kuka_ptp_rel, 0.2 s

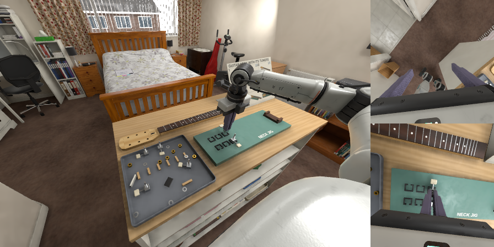R joints 86 80 -83 103 -98 91 28, 431 -469 71, 9 -11 -99, -9 -99 10, 6. L joints 120 59 -102 99 -72 102 -92, 439 322 202, 0 0 -100, 74 -68 0, 128. Torso joints 365. Base. Camera 143 -46 466, 66 -42 -62, -54 -84 0

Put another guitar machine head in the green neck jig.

R: PTP_REL {A1 -0.74, A2 0.04, A3 -0.30, A4 0.02, A5 -0.36, A6 -0.96, A7 0.10}
R: GRIP(0.1)
